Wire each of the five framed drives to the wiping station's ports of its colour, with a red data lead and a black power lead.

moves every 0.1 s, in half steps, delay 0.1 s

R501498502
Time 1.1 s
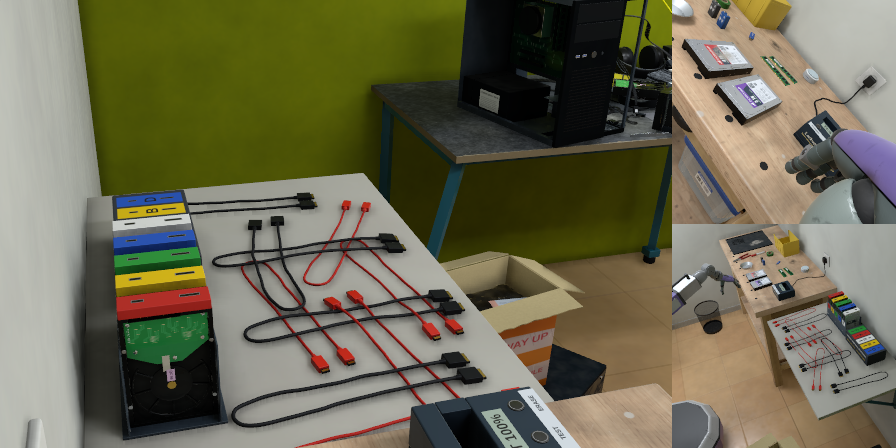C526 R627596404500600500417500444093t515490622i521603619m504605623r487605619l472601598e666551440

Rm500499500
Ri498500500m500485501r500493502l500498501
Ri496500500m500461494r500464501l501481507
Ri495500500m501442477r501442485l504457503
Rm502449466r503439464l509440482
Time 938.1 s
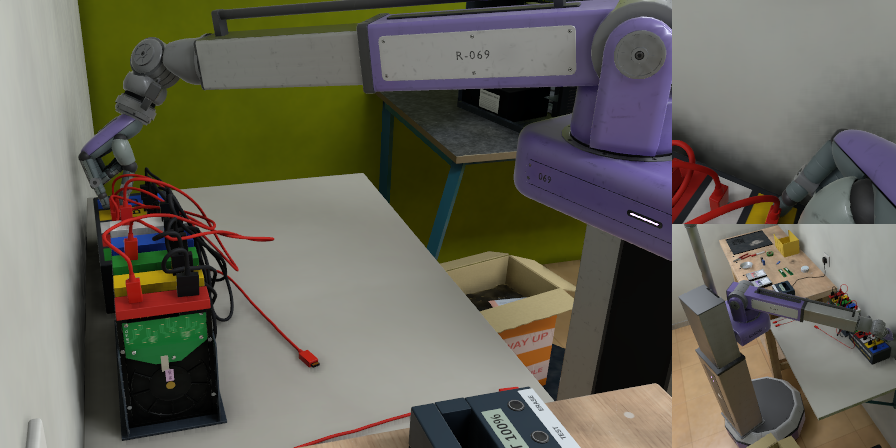C526 R416631530521592466404512473000t514537622i516561622m507532569r492528563l483531556e454579548

Rt506534482i506467486m500500501
Rt507537479i507464483
Rt508539475i508461479
Rt508540475i508461480
Rt506531483i505469487l500500501
R503498501t502512496i502489497
R502500499t500499500i500501500l501500500
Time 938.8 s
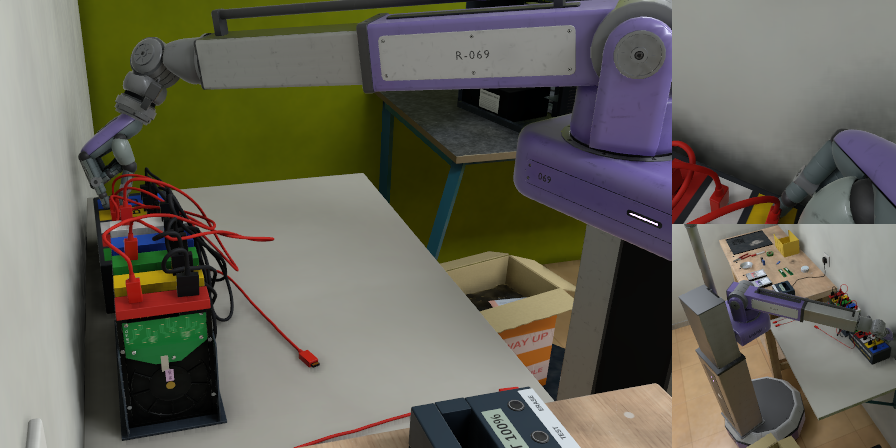C526 R416631530521592466404512473000t514537622i516560622m507532570r492528563l483531556e454579548

Rl501500500
Ri499500500
Rt500500499i499500500
Rt500498499i499502500
R500494500t501492499i500506501m500500504r500500503l500500502
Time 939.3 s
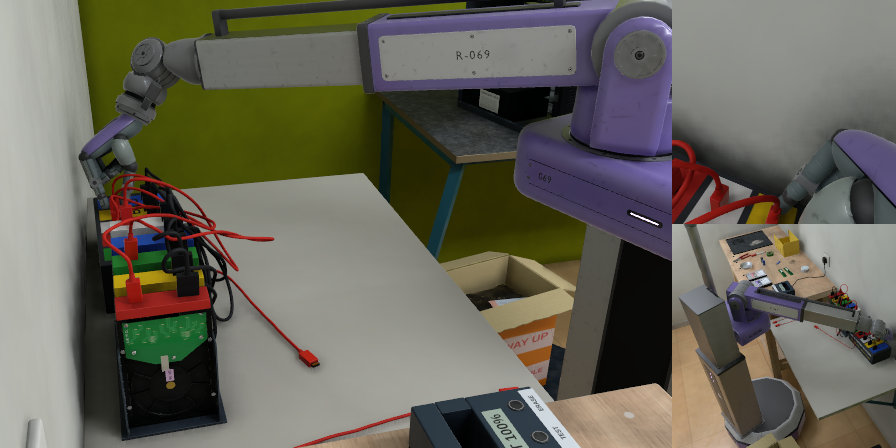C526 R416631530521592466404512473000t514535623i516563622m507532570r492528563l483531556e454579548

R501486502i500506501m500500507r500501506l500500508
R500474504t501496500i500503500m499502510l501499508
R501462506i499499500m499501506r499502509l500501507
R499446512i500498500l500501504
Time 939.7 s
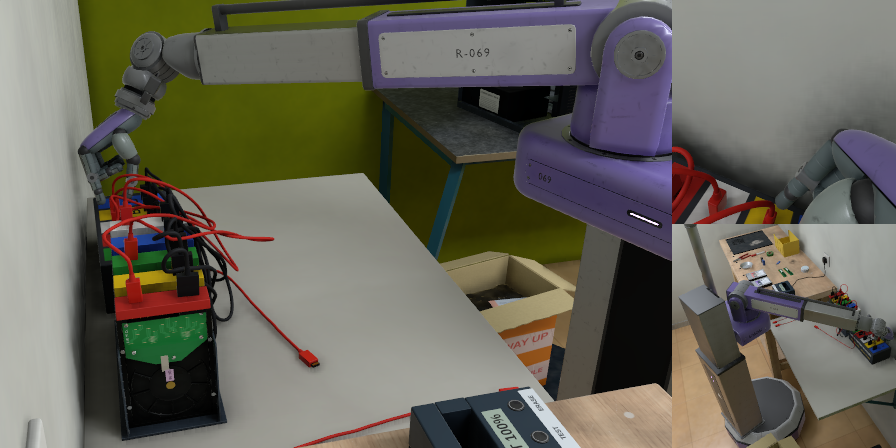C526 R416628531521592466404512474008t515528622i516568623m507533579r492529570l482530563e454577549

R498440514t500501500m500501503r499502506
R499454512i500499500m500501503r500501503l500501502
R500480504m500501503r500501503l500501505
Rm500502505l500501505
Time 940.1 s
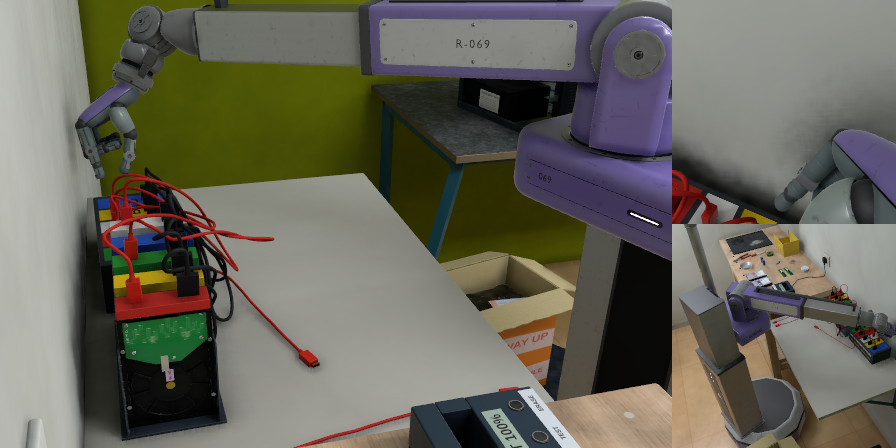C526 R415619533521592466404512473007t515529622i515566623m506534582r491531577l482532566e454569551

Rm500501503r500500501
Rm500502503
R510490498i500499500
R523474493t500507498i501492499m500501500r500499498l501500500
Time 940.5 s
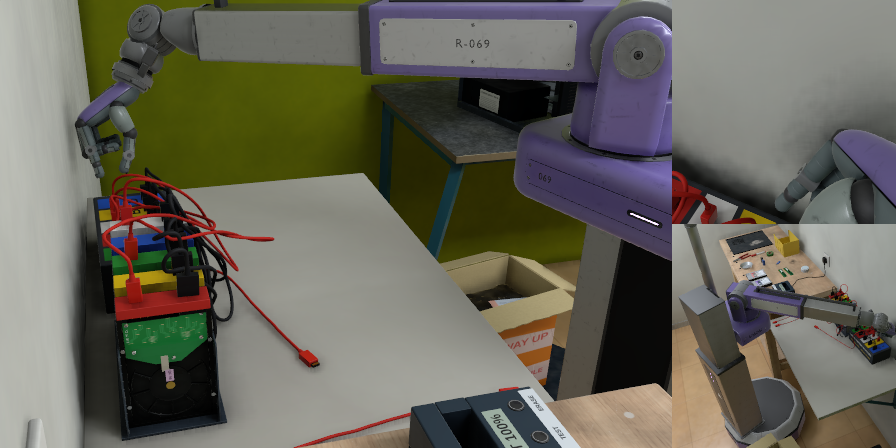C526 R415619533521592466404512473007t515529622i515566623m506536586r491532579l482532570e453569551

R546464485t500501500i500498500m500500501r500500499l500500501
R566468476t501504499i501495499m500499500
R580480467t500498501i500503500m500500501
R586492462
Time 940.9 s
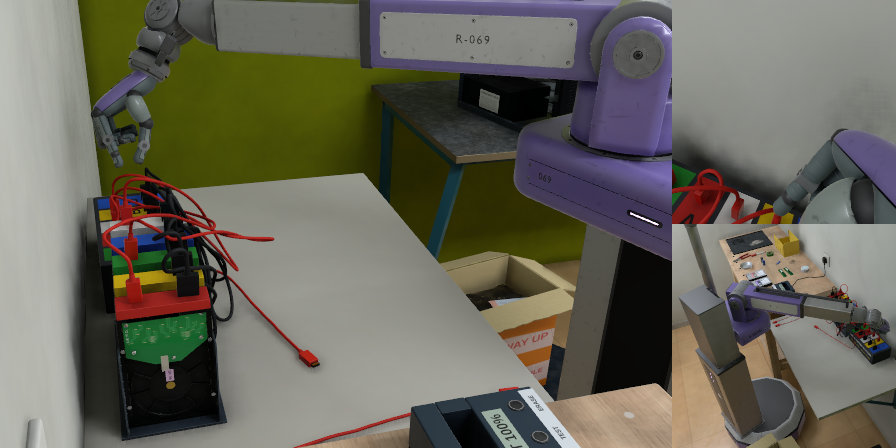C526 R423614530521592466404512474002t515532621i516562622m506536587r491531578l482532570e461564548

R585504456
R581514451
R557520451
R525524455
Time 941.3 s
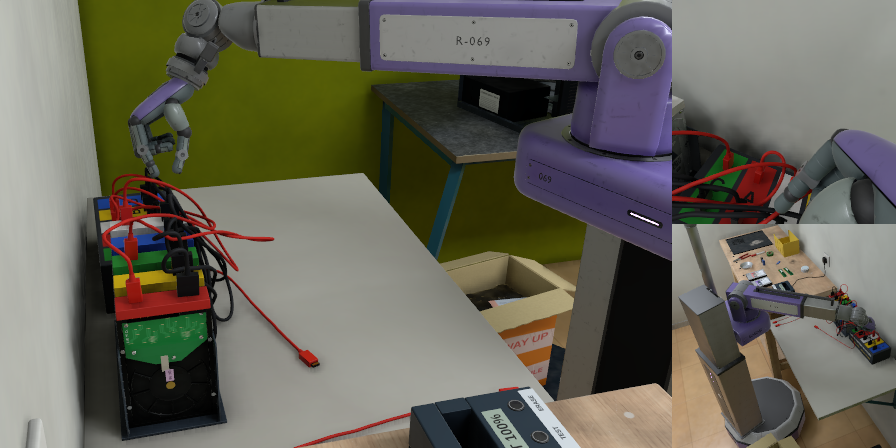C526 R441615521521592466404512474005t515531622i516564622m506536587r491532578l482532570e478564540

R500522467
R496512482
hold
hold
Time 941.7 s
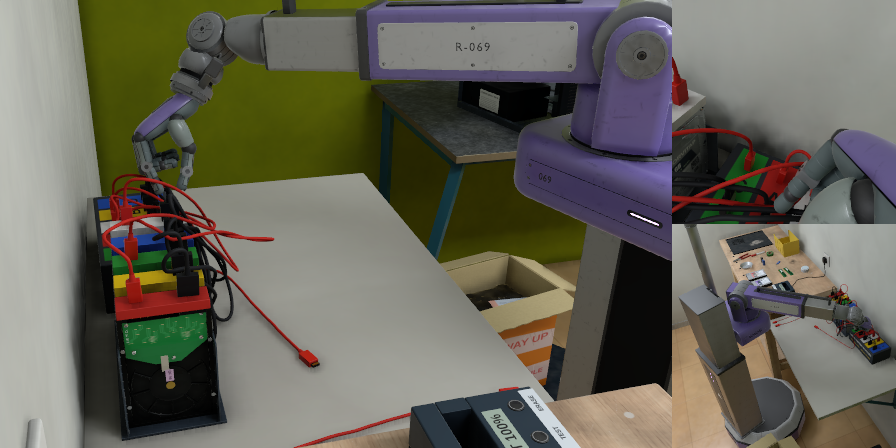C526 R442618515521592466404512474005t515531622i516564622m506536587r491532578l482532570e480568534

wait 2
B499502500
B494509500
R502498499 B486519500
B478530500
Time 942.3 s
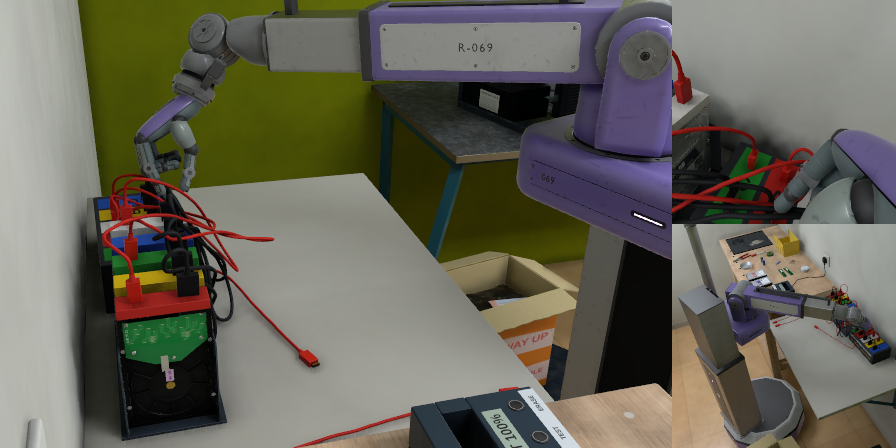C526 R444619515522592466404513473005t515531622i516564622m506536587r491532578l482532570e482568533

B472539500
B468546500
B465550500
B465550500
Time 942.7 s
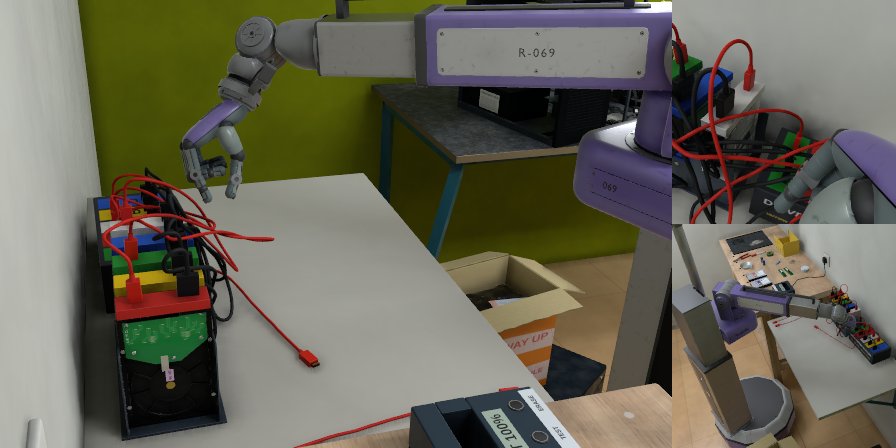C526 R461618508521592466404512473005t515531622i516564622m506536587r491532578l482532570e499568527

B467547500
B472540500
B477533500
B484522500
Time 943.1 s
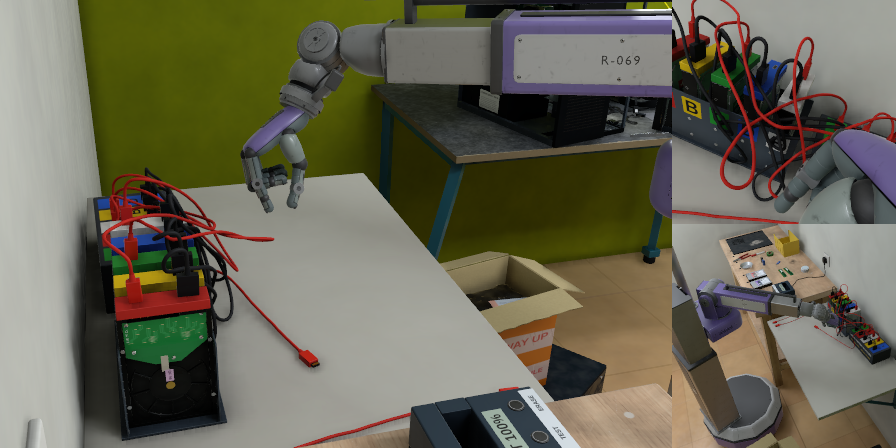C526 R486618499521592466404512474005t515531622i516564622m506536587r491532578l482532570e522568519

B492511500
hold
hold
hold
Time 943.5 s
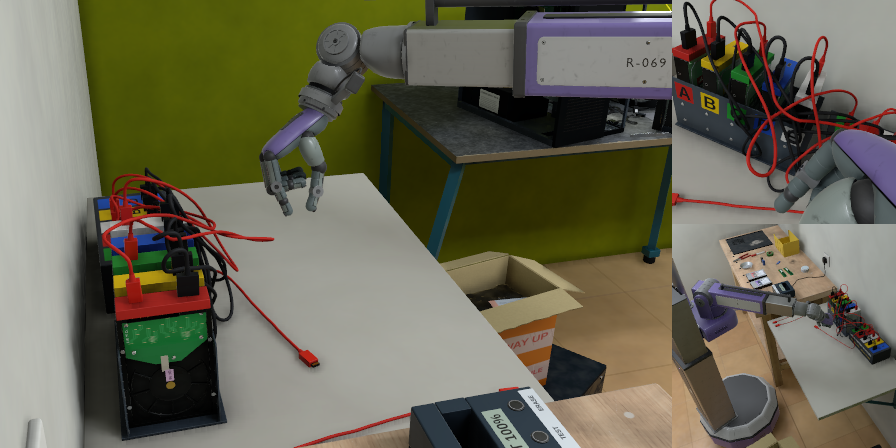C526 R490618498521592466404512474005t515531622i516564622m506536587r491532578l482532570e529568516

hold
hold
hold
R523506483504496503500
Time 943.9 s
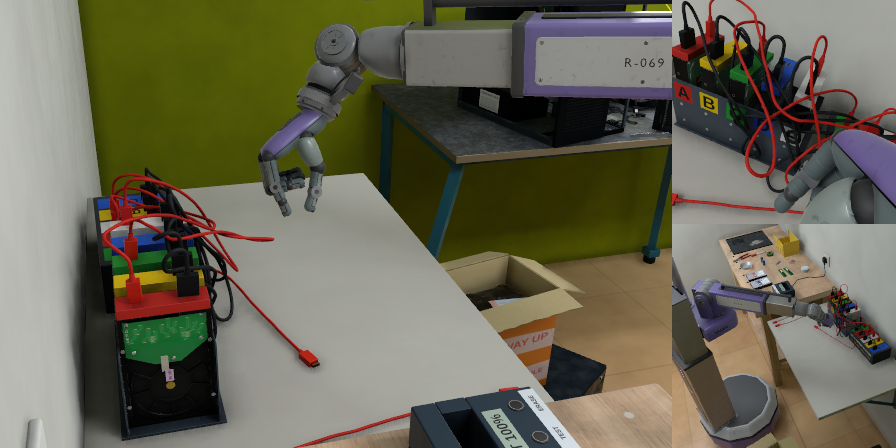C526 R490618498521592466404512473005t515531622i516564622m506536587r491532578l482532570e529568516

R547514463507490506500
R558524435511480510500
R550532414516472515500
R531542401519468517500
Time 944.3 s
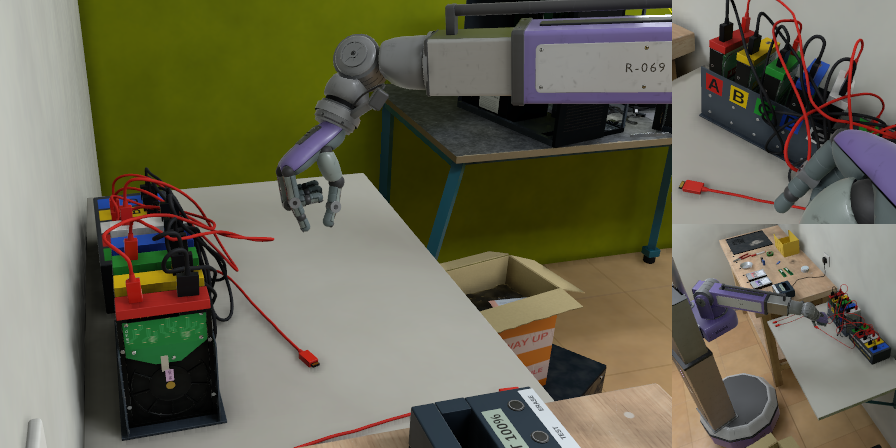C526 R498622489519594473407510466005t515531622i516564622m506536587r491532578l482532570e535569510

R511552397522468518500
R491560405519470517500
R475568414516474515500
R466568437511482510500
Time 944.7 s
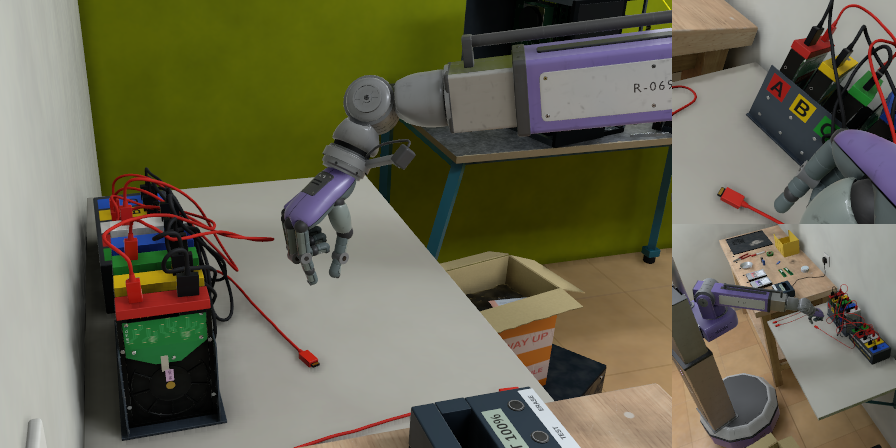C526 R499633471512599490415505447005t515531622i516564622m506536587r491532578l482532570e539576491

R465564459507490506500
R473554480502496504500
R482542491
R493526499
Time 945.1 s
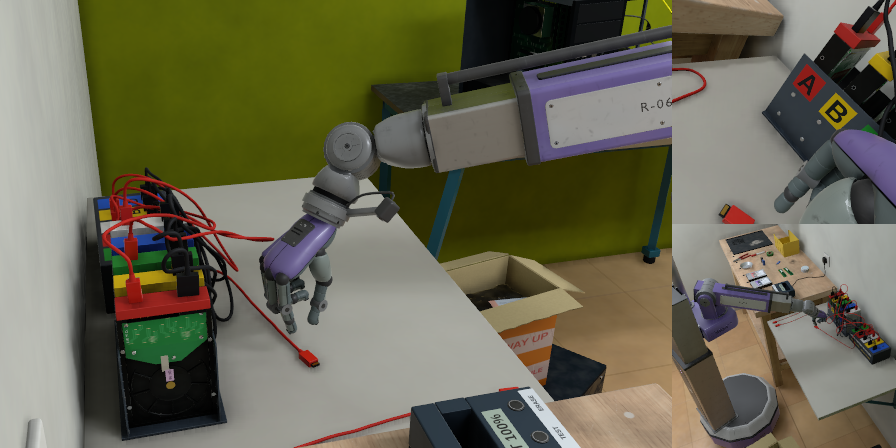C526 R492645463509599495419505442005t515531622i516564622m506536587r491532578l482532570e533586482

R498510501500500500500
hold
hold
hold
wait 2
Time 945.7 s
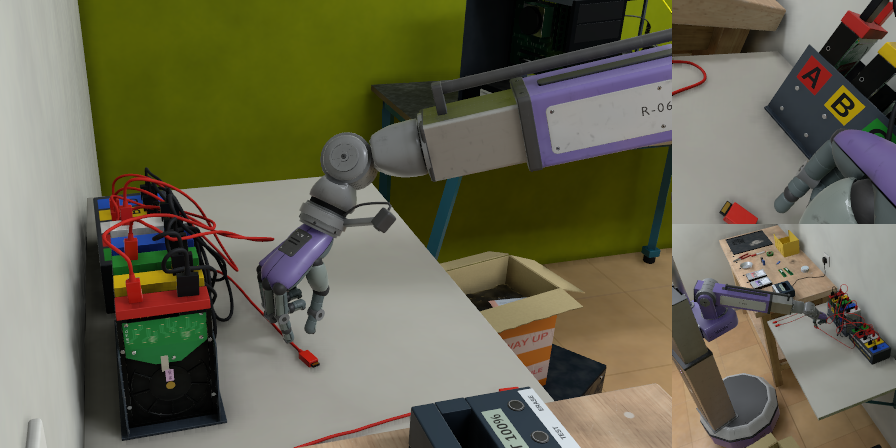C526 R492647463509599495419505442005t515531622i516564622m506536587r491532578l482532570e532589482

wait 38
R501510502501502502500t500497500i499503501
R500522504502504504500
R500526504502502504500
R499522503
R501516502
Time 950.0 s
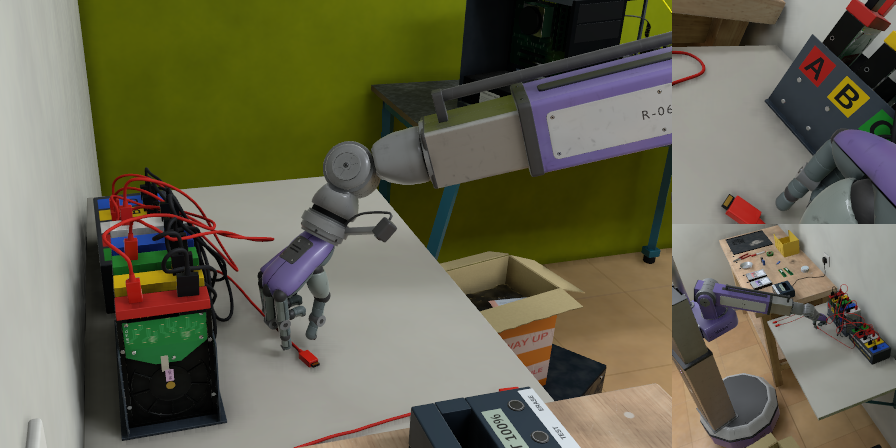C526 R492651464507600496418504443009t515528622i515568623m506536587r491532578l482532570e533592482

hold
R500502500
R502500499
R506500493
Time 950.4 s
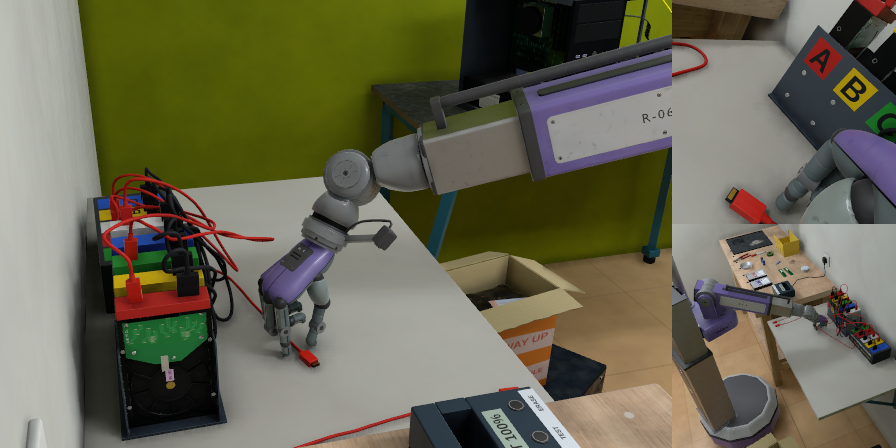C526 R492653464507600496418504443009t515528622i515568623m506536587r491532578l482532570e532594482

R511500486
R514498482
R514498482
R510502489
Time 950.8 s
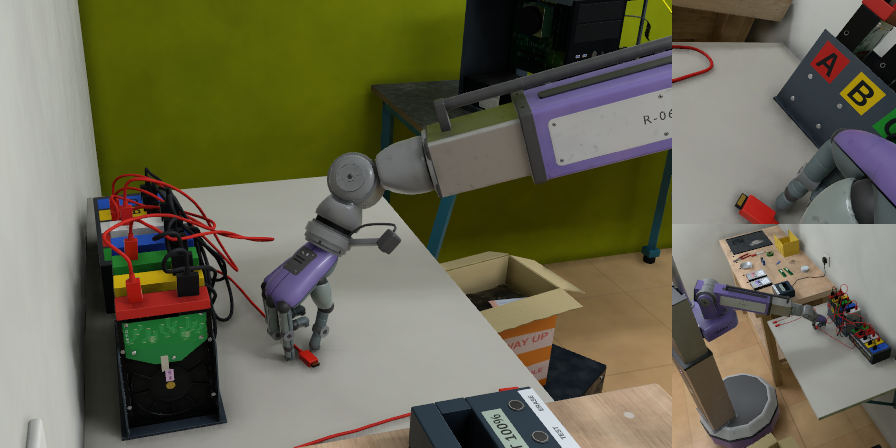C526 R493653462507600496418504443009t515528622i515568623m506536587r491532578l482532570e534594480

R504506494
hold
hold
hold
